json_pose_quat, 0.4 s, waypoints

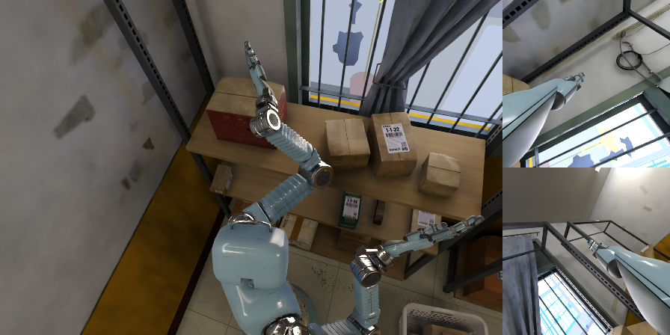R 522 -44 760, 54 82 17, 72 -56 40, 54, tips 58 140 61, 29 204 87, 5 218 91, -19 206 88, -44 175 77. L 379 540 922, 97 21 14, 21 -98 6, 54, tips 57 -140 60, 29 -204 87, 5 -218 91, -19 -206 88, -45 -175 76. Camera 54 -220 1683, 9 49 -87, 90 -41 -14
{"right": {"position": [0.522, -0.044, 0.760], "rotation": [0.214, -0.491, -0.419, -0.734], "gripper": 0.054, "thumb": [0.058, 0.140, 0.061], "index": [0.029, 0.204, 0.087], "middle": [0.005, 0.218, 0.091], "ring": [-0.019, 0.206, 0.088], "little": [-0.044, 0.175, 0.077]}, "left": {"position": [0.379, 0.540, 0.922], "rotation": [0.060, -0.650, -0.089, -0.752], "gripper": 0.054, "thumb": [0.057, -0.140, 0.060], "index": [0.029, -0.204, 0.087], "middle": [0.005, -0.218, 0.091], "ring": [-0.019, -0.206, 0.088], "little": [-0.045, -0.175, 0.076]}}

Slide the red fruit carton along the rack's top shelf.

{"right": {"position": [0.522, -0.043, 0.761], "thumb": [0.056, 0.141, 0.061], "index": [0.029, 0.203, 0.088], "middle": [0.005, 0.217, 0.092], "ring": [-0.019, 0.206, 0.087], "little": [-0.045, 0.176, 0.076]}, "left": {"position": [0.252, 0.629, 0.909], "rotation": [0.084, -0.643, 0.031, -0.760], "gripper": 0.055, "index": [0.029, -0.203, 0.088], "middle": [0.005, -0.217, 0.092], "ring": [-0.019, -0.206, 0.087]}}
